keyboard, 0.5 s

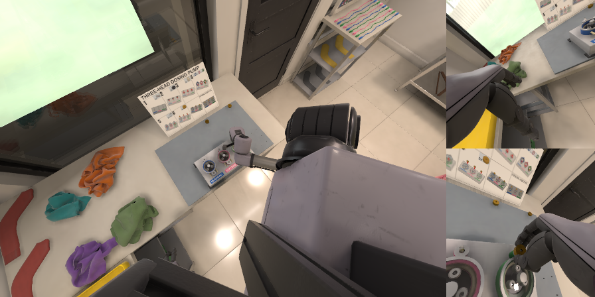R 56 820 330, -1 100 0, -13 0 99, 18, tips 11 29 124, 22 60 125, 5 64 126, -12 43 56, -28 40 51. L -164 709 -249, 0 100 0, 78 0 -63, 96, tips 15 12 123, 26 -105 124, 5 -106 125, -16 -106 122, -40 -102 103. Base. Camera 1732, 0 95 31, 100 0 0

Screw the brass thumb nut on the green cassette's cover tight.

R> d1 s1 thumb -13 -29 12 index 1 16 6 middle 0 20 8
